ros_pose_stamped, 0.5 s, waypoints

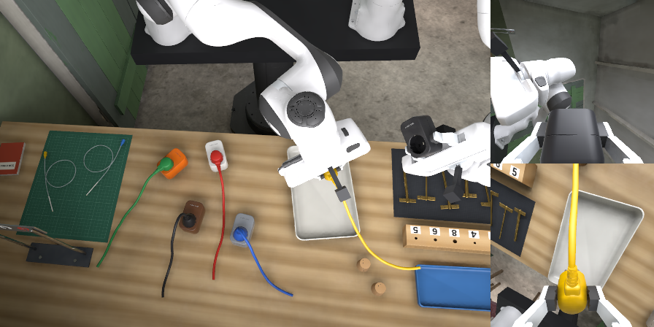R 693 155 166, 2 24 -97, 38 -90 -21, 33. L 690 331 304, -3 -86 51, -1 51 86, 49. Camera 1069 50 1083, -39 -10 -92, -4 100 -9
right_pose: {position: {x: 0.6931, y: 0.1551, z: 0.1662}, orientation: {x: -0.974, y: -0.192, z: -0.035, w: 0.117}}
right_gripper: {position: 0.0330}
left_pose: {position: {x: 0.6901, y: 0.3309, z: 0.3037}, orientation: {x: 0.496, y: -0.013, z: -0.004, w: 0.868}}
left_gripper: {position: 0.0489}

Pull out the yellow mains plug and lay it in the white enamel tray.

right_pose: {position: {x: 0.6874, y: 0.1812, z: 0.0753}, orientation: {x: -0.974, y: -0.208, z: -0.087, w: 0.020}}
right_gripper: {position: 0.0014}
left_pose: {position: {x: 0.6905, y: 0.3308, z: 0.3035}, orientation: {x: 0.495, y: -0.013, z: -0.005, w: 0.869}}
left_gripper: {position: 0.0389}
